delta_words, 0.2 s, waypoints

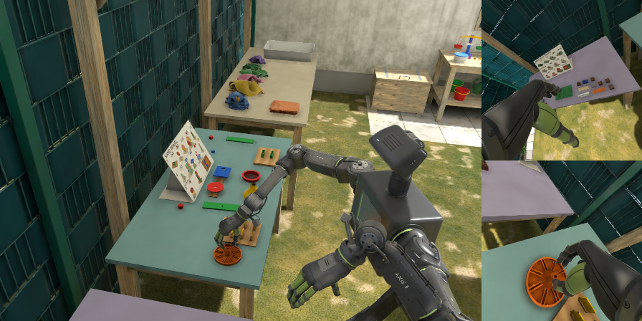R -29 1206 1298, -4 100 -1, -95 -4 -30, 35, tips 15 22 124, 24 71 125, 6 72 126, -10 40 66, -21 39 59. L 202 811 698, 0 100 0, 99 0 12, 96, tips 15 12 123, 21 -106 124, 4 -106 125, -13 -107 122, -28 -104 102. Base. Camera 1282, 1 52 86, 100 -2 0

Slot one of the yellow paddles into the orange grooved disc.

R right 5 up 12 near 38 tipnear 12 cw 6 tipright 5 open 1t500500500i500500500m500501500r500500500l500500500 L near 1 tipaway 0 B500500500
